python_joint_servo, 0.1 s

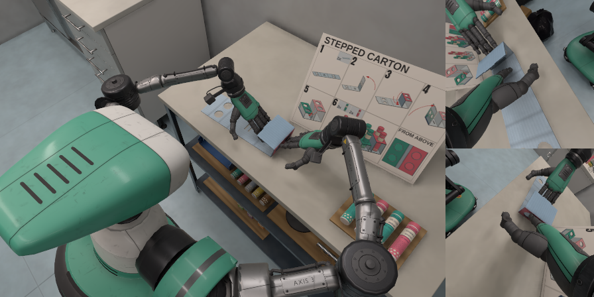R joints 108 48 -92 87 -69 74 131, 562 -174 39, -1 -21 -98, 8 97 -21, 63, tips 90 72 72, 27 149 90, 4 151 105, -18 145 98, -39 124 84. L joints 96 37 -78 85 96 -79 -41, 566 106 16, 0 26 -96, -6 96 26, 63, tips 90 -72 73, 27 -143 97, 4 -157 98, -18 -147 96, -39 -125 83. Torso joints 147. Base. Camera 59 -368 878, 37 44 -82, 65 -75 -10
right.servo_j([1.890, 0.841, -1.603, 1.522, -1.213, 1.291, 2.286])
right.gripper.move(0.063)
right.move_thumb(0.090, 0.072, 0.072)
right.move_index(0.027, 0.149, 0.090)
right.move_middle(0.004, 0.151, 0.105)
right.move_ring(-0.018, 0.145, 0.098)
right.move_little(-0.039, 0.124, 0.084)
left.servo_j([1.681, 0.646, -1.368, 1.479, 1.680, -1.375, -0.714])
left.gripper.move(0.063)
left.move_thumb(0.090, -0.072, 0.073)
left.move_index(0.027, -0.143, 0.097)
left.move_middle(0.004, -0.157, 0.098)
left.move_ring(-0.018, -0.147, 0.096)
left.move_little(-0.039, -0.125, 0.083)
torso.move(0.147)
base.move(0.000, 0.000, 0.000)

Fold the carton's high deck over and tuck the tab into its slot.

right.servo_j([1.897, 0.820, -1.599, 1.511, -1.212, 1.295, 2.299])
right.gripper.move(0.065)
right.move_thumb(0.091, 0.072, 0.072)
right.move_index(0.027, 0.153, 0.083)
right.move_middle(0.005, 0.153, 0.102)
right.move_ring(-0.018, 0.147, 0.095)
right.move_little(-0.039, 0.125, 0.083)
left.servo_j([1.693, 0.611, -1.402, 1.452, 1.650, -1.411, -0.697])
left.gripper.move(0.049)
left.move_index(0.027, -0.144, 0.096)
left.move_middle(0.003, -0.144, 0.112)
left.move_ring(-0.018, -0.147, 0.095)
